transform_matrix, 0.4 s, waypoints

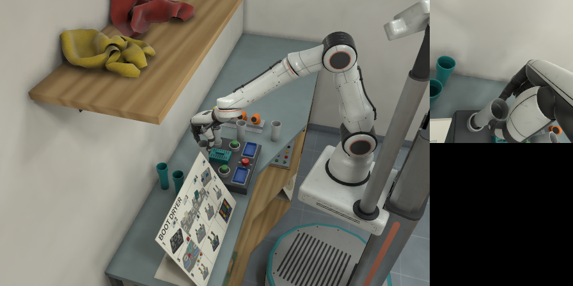R 620 187 204, 0 0 -100, 97 -25 0, 25, tips 21 34 176, 21 98 178, 9 64 90, -15 60 80, -31 59 72. Base. Camera -90 1134 1283, 42 -61 -67, -83 -55 -2
matrix: 0.251 0.968 0.002 0.620 0.968 -0.251 -0.004 0.187 -0.003 0.003 -1.000 0.204; gripper: 0.025; thumb: 0.021 0.034 0.176; index: 0.021 0.098 0.178; middle: 0.009 0.064 0.090; ring: -0.015 0.060 0.080; little: -0.031 0.059 0.072
base: 0.000 0.000 0.000

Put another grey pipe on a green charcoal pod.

matrix: 0.252 0.968 0.002 0.619 0.968 -0.252 -0.003 0.184 -0.003 0.002 -1.000 0.178; gripper: 0.010; thumb: 0.023 0.052 0.172; index: 0.023 0.080 0.174; middle: 0.009 0.063 0.090; little: -0.030 0.059 0.072
